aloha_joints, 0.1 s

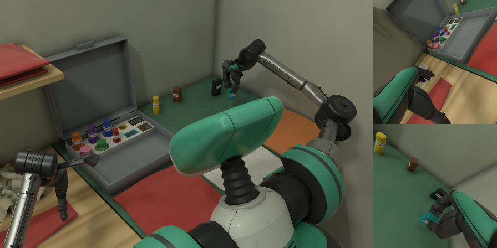R joints 137 74 -88 87 -104 78 -161, 648 -475 102, -2 -10 -99, 99 -16 0, 11, tips 15 32 124, 24 58 126, 7 58 126, -10 42 56, -22 41 52. L joints 109 85 -45 125 100 -85 19, 490 273 132, -1 0 -100, -92 40 1, 96, tips 15 12 123, 21 -106 124, 4 -106 125, -13 -107 122, -28 -104 102. Torso joints 28. Base. Camera -194 457 789, 63 -53 -56, -64 -77 0
[1.903, 1.487, -0.779, 2.189, 1.740, -1.488, 0.338, 1.00, 0.015, 0.012, 0.123, 0.021, -0.106, 0.124, 0.004, -0.106, 0.125, -0.013, -0.107, 0.122, -0.028, -0.104, 0.102, 2.394, 1.298, -1.534, 1.512, -1.814, 1.364, -2.811, 0.12, 0.015, 0.032, 0.124, 0.024, 0.058, 0.126, 0.007, 0.058, 0.126, -0.010, 0.042, 0.056, -0.022, 0.041, 0.052, 0.028, 0.000, 0.000, 0.000]

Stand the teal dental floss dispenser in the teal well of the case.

[1.904, 1.487, -0.778, 2.189, 1.740, -1.488, 0.339, 1.00, 0.015, 0.012, 0.123, 0.021, -0.106, 0.124, 0.004, -0.106, 0.125, -0.013, -0.107, 0.122, -0.028, -0.104, 0.102, 2.382, 1.219, -1.519, 1.540, -1.825, 1.392, -2.728, 0.00, 0.016, 0.045, 0.120, 0.023, 0.052, 0.124, 0.006, 0.050, 0.123, -0.010, 0.044, 0.055, -0.022, 0.042, 0.051, 0.028, 0.000, 0.000, 0.000]
